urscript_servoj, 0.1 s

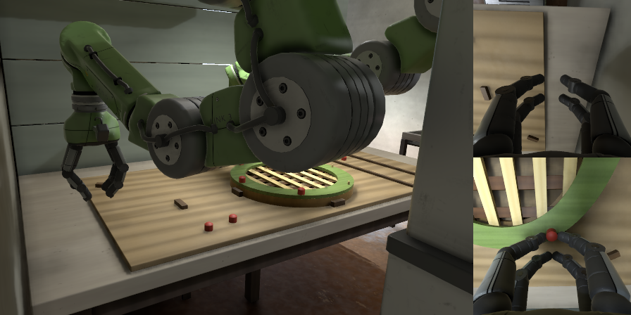R joints -2 49 20 26 141 117 53, 686 -172 63, 0 0 -100, 0 100 0, 16, tips 18 -16 146, 18 16 147, -18 7 146, -18 -8 146. L joints 15 -29 90 55 112 157 8, 446 293 113, 0 0 -100, 0 100 0, 24, tips 19 20 146, 18 -20 147, -18 -20 146, -18 20 147. Torso joints 672. Base. Camera -240 411 350, 82 -51 -25, -52 -85 3
servoj([-0.0420, 0.8604, 0.3546, 0.4509, 2.4535, 2.0491, 0.9244]) # right
rq_move(222) # right
set_thumb([0.018, -0.016, 0.146]) # right
set_index([0.018, 0.016, 0.147]) # right
set_middle([-0.018, 0.007, 0.146]) # right
set_ring([-0.018, -0.008, 0.146]) # right
servoj([0.2573, -0.4992, 1.5744, 0.9567, 1.9617, 2.7371, 0.1323]) # left
rq_move(206) # left
set_thumb([0.019, 0.020, 0.146]) # left
set_index([0.018, -0.020, 0.147]) # left
set_middle([-0.018, -0.020, 0.146]) # left
set_ring([-0.018, 0.020, 0.147]) # left
set_torso([0.672])
set_base([0.000, 0.000, 0.0000])

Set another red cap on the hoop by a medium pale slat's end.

servoj([-0.0416, 0.8509, 0.3821, 0.4524, 2.4378, 2.0767, 0.9089]) # right
rq_move(214) # right
set_thumb([0.018, -0.018, 0.146]) # right
set_index([0.018, 0.019, 0.147]) # right
set_middle([-0.018, 0.009, 0.146]) # right
set_ring([-0.018, -0.010, 0.146]) # right
set_index([0.018, -0.021, 0.147]) # left
set_middle([-0.018, -0.019, 0.146]) # left
set_base([0.000, 0.000, -0.0002])
